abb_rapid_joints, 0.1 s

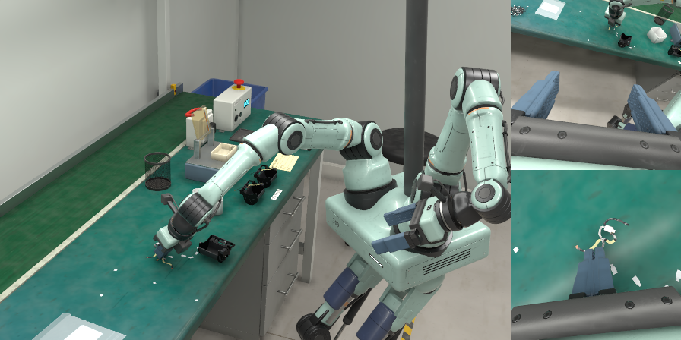R joints -28 66 -27 57 141 -58 104, 546 -140 779, 23 -54 -81, -92 -39 0, 2. L joints 55 -10 -4 109 48 88 60, 227 366 1060, 54 -64 -54, -73 -68 9, 94. Torso joints 278. Camera 985 1323 1774, -39 -81 -44, -91 41 4
T_ROB_R: MoveAbsJ [-28.1,65.8,-26.7,57.5,140.7,-58.5,104.3], vmax, fine, tool0;
T_ROB_R: g_MoveTo 1.8;
T_ROB_L: MoveAbsJ [55.2,-9.6,-4.5,108.8,48.4,88.2,59.8], vmax, fine, tool0;
T_ROB_L: g_MoveTo 94.0;
Set_torso [277.6];

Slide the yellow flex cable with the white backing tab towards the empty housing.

T_ROB_R: MoveAbsJ [-29.0,67.5,-25.5,55.0,141.4,-60.4,104.4], vmax, fine, tool0;
T_ROB_R: g_MoveTo 2.6;
T_ROB_L: MoveAbsJ [55.2,-9.6,-4.4,108.7,48.4,88.2,59.8], vmax, fine, tool0;
